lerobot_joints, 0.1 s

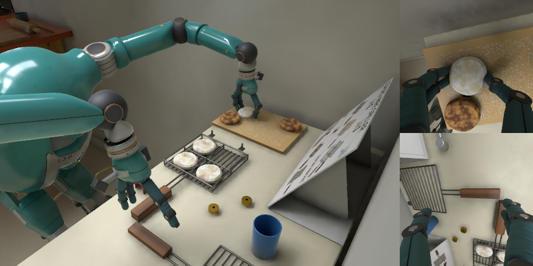R joints 149 73 -109 109 -79 71 76, 551 -193 114, 27 -1 -96, -93 24 -27, 126, tips 0 -75 146, 12 74 147, -12 74 147. L joints 113 87 -84 82 -86 84 -7, 578 448 32, 6 13 -99, 88 -47 -1, 64, tips 0 42 146, 12 -39 147, -12 -39 146. Torso joints 347. Base. Camera 832 -554 608, -34 76 -56, 91 41 0
{"right_j1.pos": 149.2, "right_j2.pos": 73.4, "right_j3.pos": -109.3, "right_j4.pos": 108.8, "right_j5.pos": -78.9, "right_j6.pos": 70.9, "right_j7.pos": 75.8, "right_grip.pos": 100, "right_thumb_x.pos": 0.0, "right_thumb_y.pos": -74.9, "right_thumb_z.pos": 145.6, "right_index_x.pos": 11.5, "right_index_y.pos": 73.7, "right_index_z.pos": 146.7, "right_middle_x.pos": -11.5, "right_middle_y.pos": 73.7, "right_middle_z.pos": 146.7, "left_j1.pos": 113.0, "left_j2.pos": 86.6, "left_j3.pos": -84.4, "left_j4.pos": 82.5, "left_j5.pos": -86.2, "left_j6.pos": 84.2, "left_j7.pos": -6.6, "left_grip.pos": 51, "left_thumb_x.pos": 0.0, "left_thumb_y.pos": 41.8, "left_thumb_z.pos": 145.7, "left_index_x.pos": 11.5, "left_index_y.pos": -39.4, "left_index_z.pos": 147.1, "left_middle_x.pos": -11.5, "left_middle_y.pos": -38.6, "left_middle_z.pos": 146.1, "t1.pos": 347.2, "forward.pos": 0.0, "left.pos": 0.0, "turn_left.pos": 0.0}

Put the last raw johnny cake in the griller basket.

{"right_j1.pos": 149.2, "right_j2.pos": 73.4, "right_j3.pos": -109.3, "right_j4.pos": 108.8, "right_j5.pos": -78.9, "right_j6.pos": 70.9, "right_j7.pos": 75.8, "right_grip.pos": 100, "right_thumb_x.pos": 0.0, "right_thumb_y.pos": -74.9, "right_thumb_z.pos": 145.6, "right_index_x.pos": 11.5, "right_index_y.pos": 73.6, "right_index_z.pos": 146.8, "right_middle_x.pos": -11.5, "right_middle_y.pos": 73.6, "right_middle_z.pos": 146.8, "left_j1.pos": 112.2, "left_j2.pos": 90.5, "left_j3.pos": -84.3, "left_j4.pos": 86.4, "left_j5.pos": -85.5, "left_j6.pos": 84.5, "left_j7.pos": -1.3, "left_grip.pos": 50, "left_thumb_x.pos": 0.0, "left_thumb_y.pos": 40.8, "left_thumb_z.pos": 145.7, "left_index_x.pos": 11.5, "left_index_y.pos": -38.6, "left_index_z.pos": 147.0, "left_middle_x.pos": -11.5, "left_middle_y.pos": -40.4, "left_middle_z.pos": 147.0, "t1.pos": 347.1, "forward.pos": 0.1, "left.pos": -0.1, "turn_left.pos": 0.0}
